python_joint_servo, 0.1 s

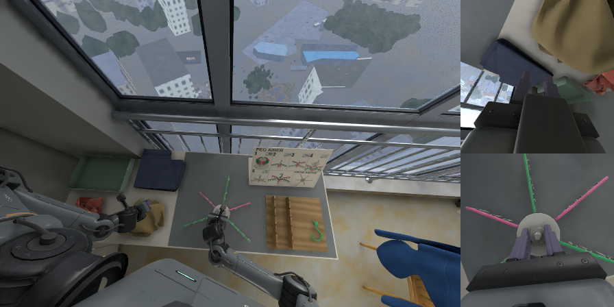R joints 7 6 -94 80 46 -64 -139, 221 82 97, 43 7 -90, 17 -99 0, 30. L joints 24 81 -120 119 35 -54 -60, 112 458 174, 27 33 -91, -77 64 0, 32. Torso joints 658. Base. Head 22 67. Camera 214 22 1007, 36 15 -92, 37 -93 0
right.servo_j([0.130, 0.108, -1.635, 1.401, 0.794, -1.113, -2.422])
right.gripper.move(0.030)
left.servo_j([0.413, 1.410, -2.099, 2.076, 0.614, -0.939, -1.049])
left.gripper.move(0.032)
torso.move(0.658)
base.move(0.000, 0.000, 0.000)
head.move(0.384, 1.171)

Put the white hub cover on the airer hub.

right.servo_j([0.128, 0.108, -1.633, 1.398, 0.791, -1.111, -2.421])
right.gripper.move(0.046)
left.servo_j([0.413, 1.411, -2.099, 2.077, 0.614, -0.939, -1.050])
